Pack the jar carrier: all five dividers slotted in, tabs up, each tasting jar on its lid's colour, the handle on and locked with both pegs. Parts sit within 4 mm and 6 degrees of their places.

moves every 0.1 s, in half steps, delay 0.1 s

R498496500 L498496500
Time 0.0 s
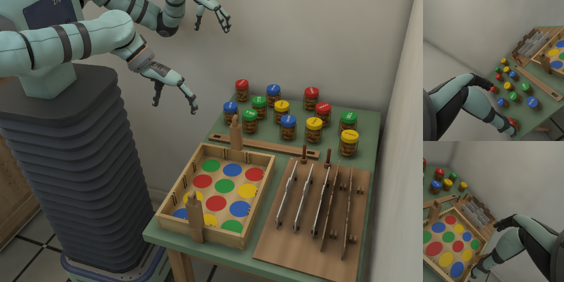C538 R469618434500600500594500466081t513490603i518589604m503590605e390562394 L491615536500600500406500534081t513510603i518411604m503411605e448627586

L499490494500508500500
L502482483500518500500
L504484474500526500500
L504492468500532500500
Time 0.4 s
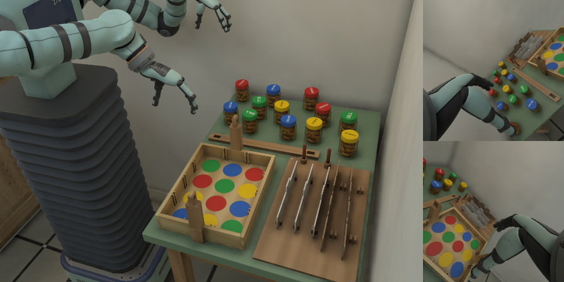C538 R469618434500600500594500466081t513490603i518589604m503590605e390562394 L491613533500600500410500543081t513510603i518411604m503411605e449626585

L503502470500530498500
L501510477500522498500
L499512488500514500500
L499504496
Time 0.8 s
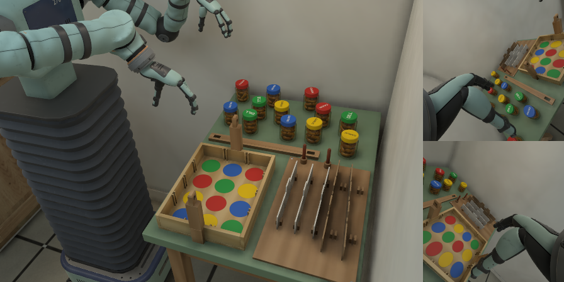C538 R469618434500600500594500466081t513490603i518589604m503590605e390562394 L492615527500600500420500560081t513510603i518411604m503411605e449628577

hold
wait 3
L497496503
L495494503
hold
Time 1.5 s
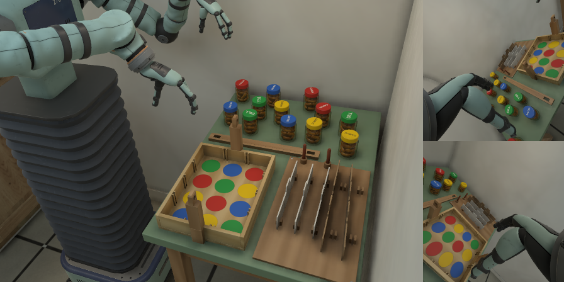C538 R469618434500600500594500466081t513490603i518589604m503590605e390562394 L493615527500600500420500561081t513510603i518411604m503411605e448629577

hold
hold
B503497495
B509491483
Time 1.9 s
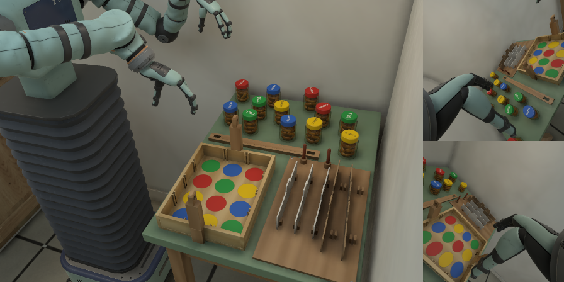C538 R469618434500600500594500466081t513490603i518589604m503590605e390562394 L492615527500600500421500561081t513510603i518411604m503411605e448629577

R499500496 B518483466
B525474452
B530468442
B533465436
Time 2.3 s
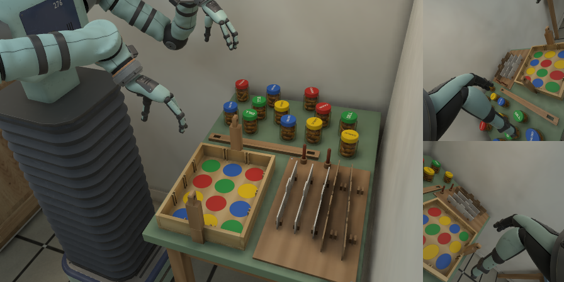C538 R463617412500600500589500455081t513490603i518589604m503590605e382562383 L497615502500600500428500570081t513510603i518411604m503411605e458629559

B534465435
B531467439
B526472448
B520480461
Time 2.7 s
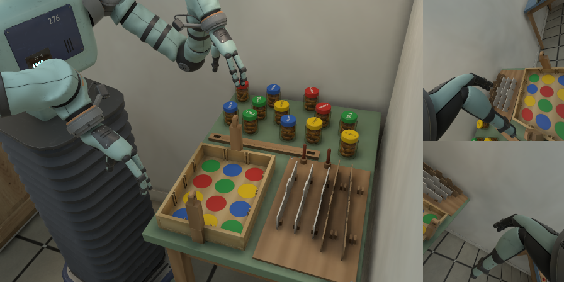C538 R449619373500600501579501439081t513490603i518589604m503590605e363562363 L500615454500600501443499582081t513510603i518411604m503411605e472629521

B512489477
hold
L504498512
hold
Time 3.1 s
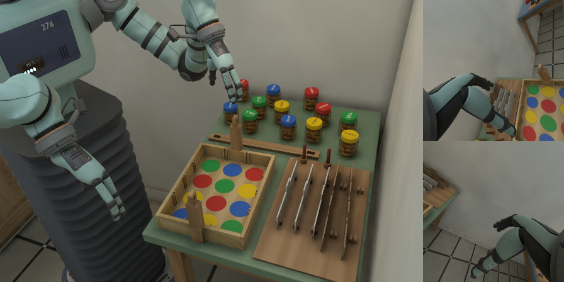C538 R442618363500600501575500434081t513490603i518589604m503590605e354561356 L498615442500600501448500585081t513510603i518411604m503411605e475629505

hold
hold
hold
hold
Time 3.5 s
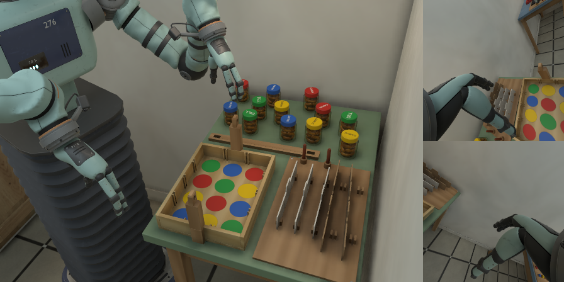C538 R443618364500600500575500434081t513490603i518589604m503590605e355562356 L498615443500600500448500585081t513510603i518411604m503411605e475629505

hold
hold
hold
R500500503 L500500503
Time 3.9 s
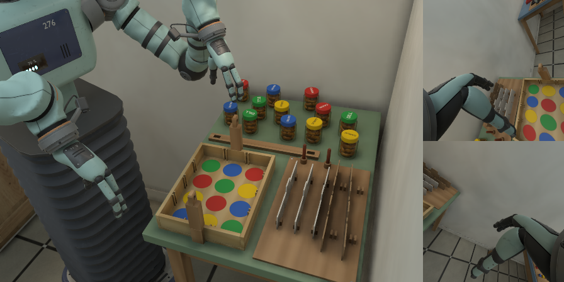C538 R443618364500600500575500434081t513490603i518589604m503590605e355562356 L498615443500600500448500585081t513510603i518411604m503411605e475629505

R500512500e504510499 L500510500e484524474
R499526498e503524498 L499526498e476546458
R497540500e504538495 L496540498e478558462
R498548501e505544494 L497548500e480558468
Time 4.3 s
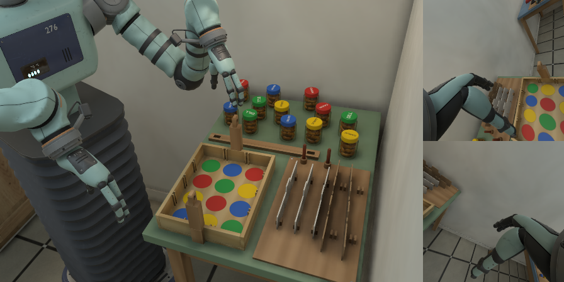C538 R443623364500600500575500434081t513490603i518589604m503590605e355564356 L498620443500600500448500585081t513510603i518411604m503411605e472634500

R498548501e505544494 L498548501e490554482
R500542503500500500500e505542494 L500542503e505546497
R500536503e505540494 L501536504e515540504
R500534503e505540494 L500536503e519538506
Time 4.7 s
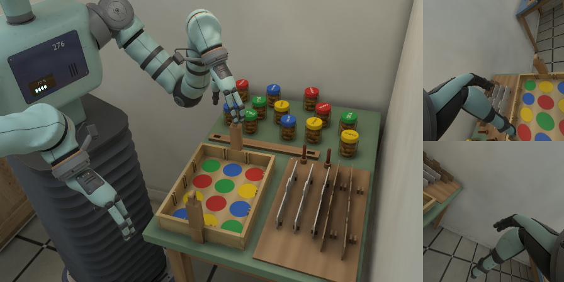C538 R443634364500600501575501434081t513490603i518589604m503590605e356574354 L498631442500600500448500585081t513510603i518411604m503411605e469647497

R498536501e504542492 L498538501e519538506
R498538501e504544492 L497538502e516540506
R497532502e504540492 L497532502e522534507
R497518502e503532493 L497518502e532524507
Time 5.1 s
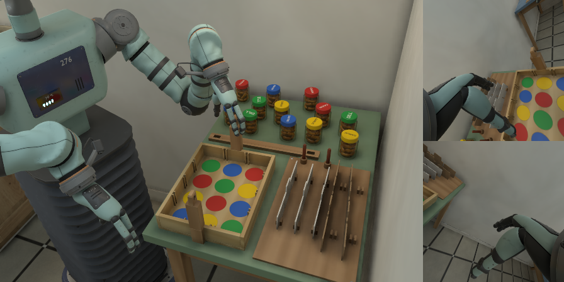C538 R443643364500600501575501434081t513490603i518589604m503590605e357583353 L498640442500600500448500585081t513510603i518411604m503411605e473656499

R498502504
hold
L498494504
hold
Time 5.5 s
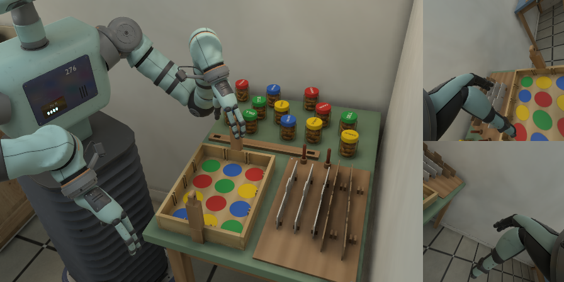C538 R443644364500600500575500434081t513490603i518589604m503590605e356587352 L498641442500600500448500585081t513510603i518411604m503411605e478659500

hold
E502500
E519498
E547495
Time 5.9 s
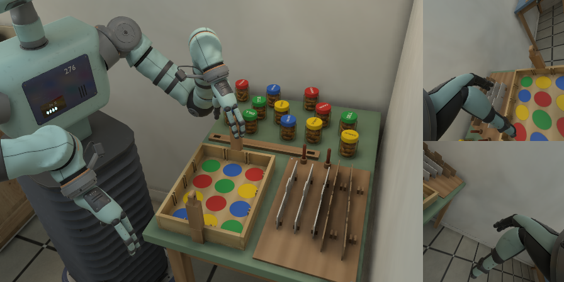C538 R443645364500600501575501434081t513490603i518589604m503590605e356587352 L498641443500600500448500585081t513510603i518411604m503411605e478659500

E574492
E586491
E576492
E549495
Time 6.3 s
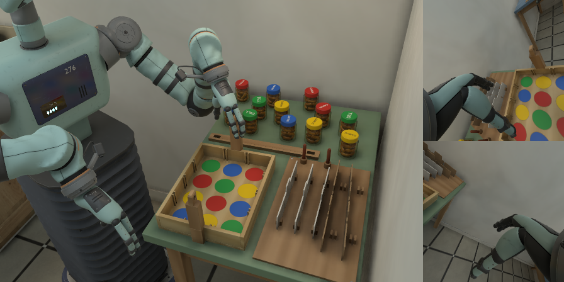C538 R443645364500600500575501434081t513490603i518589604m503590605e356587352 L498641443500600500448500585081t513510603i518411604m503411605e478659500

hold
hold
hold
hold
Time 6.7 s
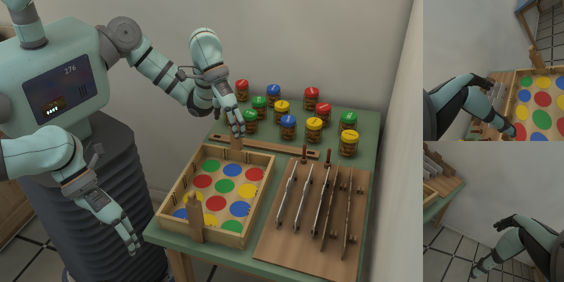C538 R443645364500600501575501434081t513490603i518589604m503590605e356587352 L498641443500600500448500585081t513510603i518411604m503411605e478659500

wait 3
L502498502502500498500
L514500501505500491500
L529500503509500482500
L543500504514500473500
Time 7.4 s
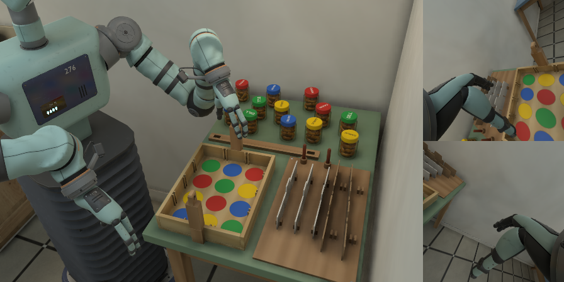C538 R443645364500600501575501434081t513490603i518589604m503590605e356587352 L501642443505600503448500585081t513510603i518411604m503411605e478659500

L558498506518500464500e506494497
L572494507525500457500
L583486512532502450500
L592476514538502440500
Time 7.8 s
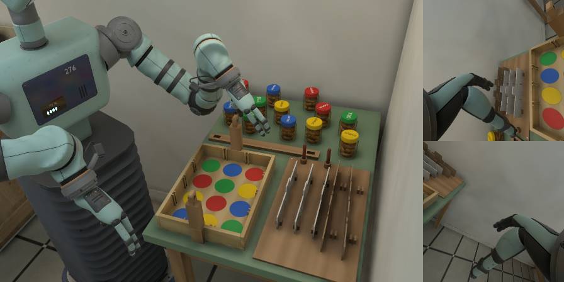C538 R443645364500600501575501434081t513490603i518589604m503590605e356587352 L516641444532593519448501585081t513510603i518411604m503411605e479657500

L596464515547504433500
L596448513556506427500
L593430508564506424500
L585414499573508418500e514482498
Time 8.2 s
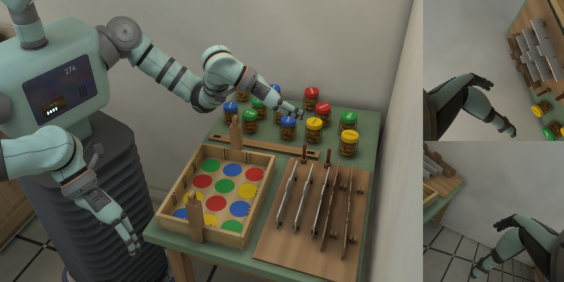C538 R443645364500600501575501434081t513490603i518589604m503590605e356587352 L539631448572552546450493586081t513510603i518411604m503411605e482654499

L571402485582510414500e509484496
L551394467590510413500e512482498
L529392444598510411500e514480500
L506406420606512410500e514480500
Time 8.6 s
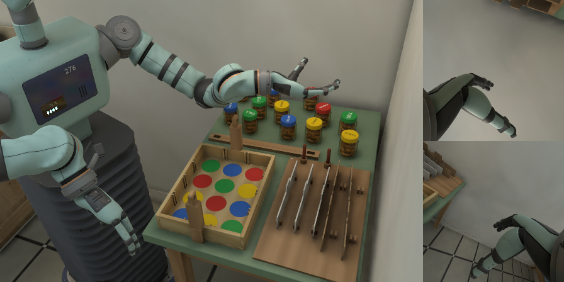C538 R443645364500600500575501434081t513490603i518589604m503590605e356587352 L554607442582467547444472578081t513510603i518411604m503411605e485650498

L488426397612512411500e514480501
L470456379616512410500e514478500
L458492369618512410500e514476501
L450528367618514412500e516470499
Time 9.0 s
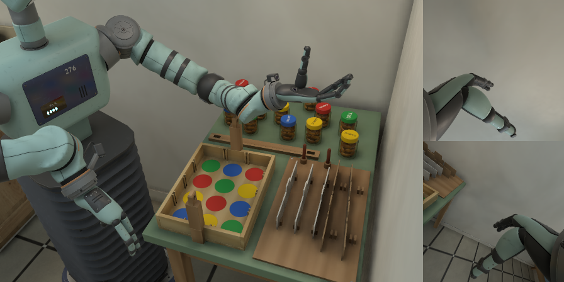C538 R443645364500600500575501434081t513490603i518589604m503590605e356587352 L549592416537409483424460552081t513510603i518411604m503411605e488645497

L447558375615518415500e518466497
L450580393614520419500e519460495
L459594416610520421500e521454492
L471594442605522426500e520448488
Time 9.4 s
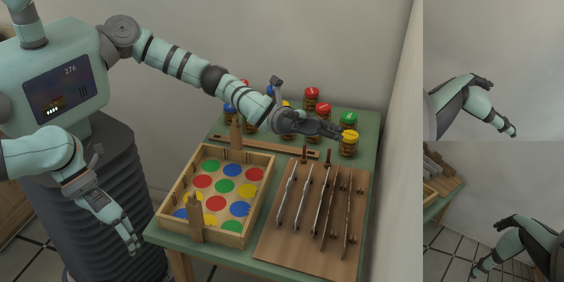C538 R443645364500600500575501434081t513490603i518589604m503590605e356587352 L537608387480450415408478534081t513510603i518411604m503411605e491639497

L491590471602518433500e518446485
L510582500597512440500e514444485
L529568525590508447500e512444486
L540552544583504453500e511446484
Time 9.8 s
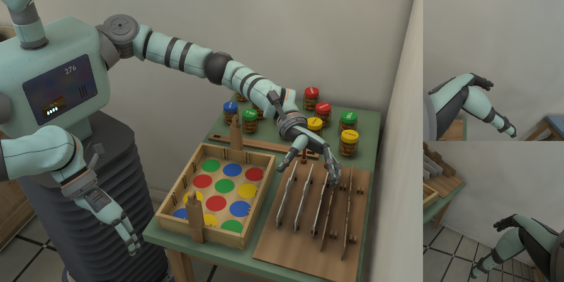C538 R443645364500600500575501434081t513490603i518589604m503590605e356587352 L537631382465533412407498537081t513510603i518411604m503411605e495627494

L549536556576500458500e508450486
L552522564569496465500e503454485
L553510568560494471500e502460487
L546500565550494475500e504466487
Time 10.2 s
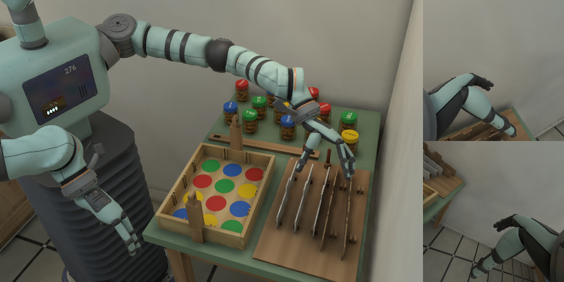C538 R443645364500600501575501434081t513490603i518589604m503590605e356587352 L549640396483582445407506537081t513510603i518411604m503411605e497617493

L536494556543492480500e500474488
L528490546532492484500
L520490533523496490500
L510494521513498496500
